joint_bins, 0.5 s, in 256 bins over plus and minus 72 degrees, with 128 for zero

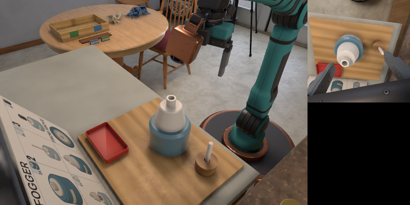R joints 17 -3 78 0 103 -16, 574 -159 316, 2 -1 -100, 2 100 -1, 100. Camera 1109 20 635, -65 -41 -63, -53 85 -1

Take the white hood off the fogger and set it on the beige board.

132 116 149 129 89 141 139
